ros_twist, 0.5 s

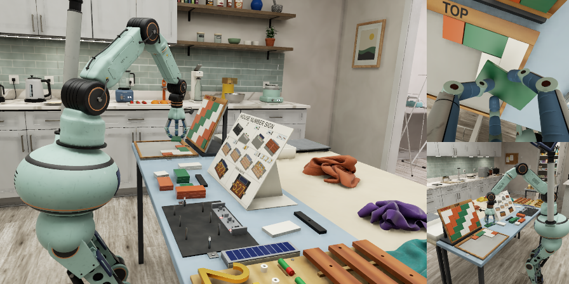R 422 359 912, 4 11 -99, -31 -94 -12, 33, tips 0 -14 142, 28 9 146, -28 9 146. Base. Camera -75 -1190 1232, 41 89 -21, 91 -41 3

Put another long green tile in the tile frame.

twist: {linear: {x: 0.019, y: 0.223, z: -0.110}, angular: {x: -0.01, y: 0.01, z: 0.38}}
gripper: {position: 0.018}
thumb: {thumb_x: 0.000, thumb_y: 0.000, thumb_z: 0.000}
index: {index_x: 0.000, index_y: 0.000, index_z: 0.000}
middle: {middle_x: 0.000, middle_y: 0.000, middle_z: 0.000}
cmd_vel: {linear: {x: 0.000, y: 0.000}, angular: {z: 0.000}}
